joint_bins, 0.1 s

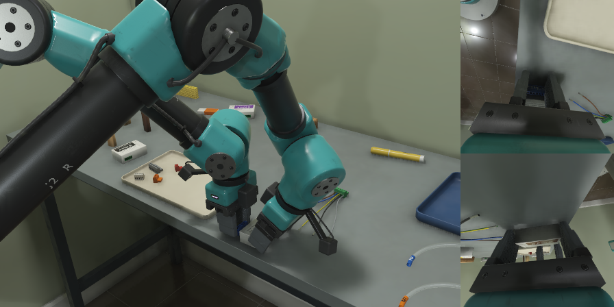R joints 14 44 99 16 40 -114, 587 -324 802, 3 50 -87, -100 5 0, 74. L joints -43 71 80 -21 45 -34, 576 -246 799, 0 0 -100, 100 -5 0, 30. Camera -92 -788 1405, 69 56 -46, 59 -80 -8

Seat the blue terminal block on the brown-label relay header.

128 128 128 128 128 128 174 128 128 127 128 128 128 1
